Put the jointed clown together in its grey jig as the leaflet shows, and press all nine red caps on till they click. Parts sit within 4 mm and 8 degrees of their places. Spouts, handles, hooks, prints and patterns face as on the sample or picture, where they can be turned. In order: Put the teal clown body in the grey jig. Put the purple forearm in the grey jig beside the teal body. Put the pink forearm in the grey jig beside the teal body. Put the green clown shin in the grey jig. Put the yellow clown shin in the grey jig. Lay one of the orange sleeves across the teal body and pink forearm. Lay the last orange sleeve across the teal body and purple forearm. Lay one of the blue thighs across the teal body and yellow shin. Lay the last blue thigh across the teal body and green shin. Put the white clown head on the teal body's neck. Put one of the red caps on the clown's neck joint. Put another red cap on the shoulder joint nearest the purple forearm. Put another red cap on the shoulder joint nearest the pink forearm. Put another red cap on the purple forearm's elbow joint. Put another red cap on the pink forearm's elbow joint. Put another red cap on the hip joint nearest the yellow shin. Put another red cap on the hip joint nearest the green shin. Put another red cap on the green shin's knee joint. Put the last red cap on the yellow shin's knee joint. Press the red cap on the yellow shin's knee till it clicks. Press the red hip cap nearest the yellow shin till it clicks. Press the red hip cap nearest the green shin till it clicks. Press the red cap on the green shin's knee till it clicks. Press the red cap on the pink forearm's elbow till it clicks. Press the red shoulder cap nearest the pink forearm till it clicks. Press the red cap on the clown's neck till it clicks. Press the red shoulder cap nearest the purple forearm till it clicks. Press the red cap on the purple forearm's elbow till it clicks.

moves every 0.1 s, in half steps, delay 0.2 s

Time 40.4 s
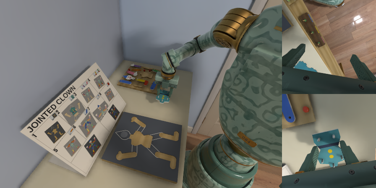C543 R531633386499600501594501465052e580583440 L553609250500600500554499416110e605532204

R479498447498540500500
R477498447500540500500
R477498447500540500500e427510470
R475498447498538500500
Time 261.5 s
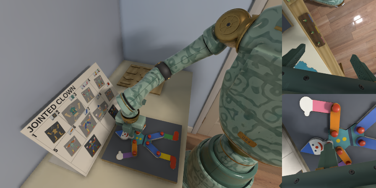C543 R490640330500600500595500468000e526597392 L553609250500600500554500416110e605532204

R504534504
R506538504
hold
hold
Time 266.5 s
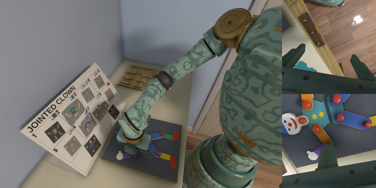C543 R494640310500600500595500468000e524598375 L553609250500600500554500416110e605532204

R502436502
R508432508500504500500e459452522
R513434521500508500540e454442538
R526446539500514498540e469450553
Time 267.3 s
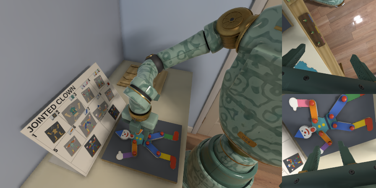C543 R500619319499600500591501457058e514584386 L553609250500600500554500416110e605532204

R532500546500516498500e512488549
R521500529500510498500
R509502514
R504500504502502500500
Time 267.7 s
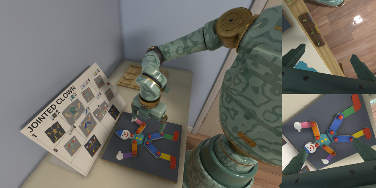C543 R508619330500600499584500446110e516581400 L553609250500600500554500416110e605532204

R502500502
hold
hold
hold
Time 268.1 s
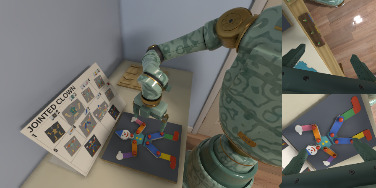C543 R508619332500600500583500445110e516580402 L553609250500600500554500416110e605532204

hold
hold
hold
hold
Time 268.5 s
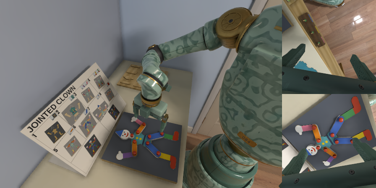C543 R508619332500600500583500445110e516580402 L553609250500600500554500416110e605532204

hold
hold
hold
hold
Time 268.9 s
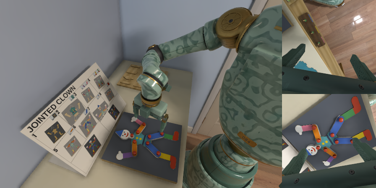C543 R508619332500600500583500445110e516580402 L553609250500600500554500416110e605532204

done
